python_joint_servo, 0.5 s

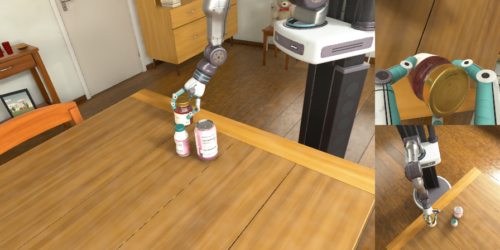R joints -3 68 108 -34 59, 537 24 60, 62 3 -78, 44 -84 32, 63, tips 0 -40 123, 26 15 121, -38 22 123. Torso joints 708. Camera 643 865 563, -12 -82 -56, -97 22 -12
arm.servo_j([-0.047, 1.187, 1.880, -0.602, 1.038])
arm.gripper.move(0.063)
arm.move_thumb(0.000, -0.040, 0.123)
arm.move_index(0.026, 0.015, 0.121)
arm.move_middle(-0.038, 0.022, 0.123)
torso.move(0.708)

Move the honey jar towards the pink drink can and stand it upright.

arm.servo_j([-0.048, 1.110, 1.906, -0.519, 1.036])
arm.gripper.move(0.046)
arm.move_thumb(0.000, -0.019, 0.118)
arm.move_index(0.007, 0.004, 0.115)
arm.move_middle(-0.010, 0.004, 0.115)
